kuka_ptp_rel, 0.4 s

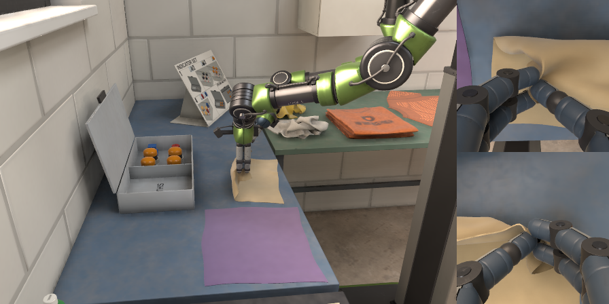R joints 20 -10 87 53 -66 44, 499 -266 88, 58 -6 -81, -9 -100 0, 0, tips 0 -5 146, 12 5 147, -12 7 147. L joints -27 23 53 41 -65 97, 525 -84 87, 0 0 -100, -10 -100 0, 0, tips 0 7 146, 12 -3 147, -12 -3 147. Torso joints 818. Base. Camera 645 933 594, -7 -91 -41, -100 8 -1

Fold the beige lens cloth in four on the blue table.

R: PTP_REL {A1 2.62, A2 -4.56, A3 -2.49, A4 10.66, A5 5.14, A6 -18.19}
L: PTP_REL {A1 -0.54, A2 -3.19, A3 3.31, A4 -0.09, A5 0.24, A6 0.54}
L: GRIP(0.3)
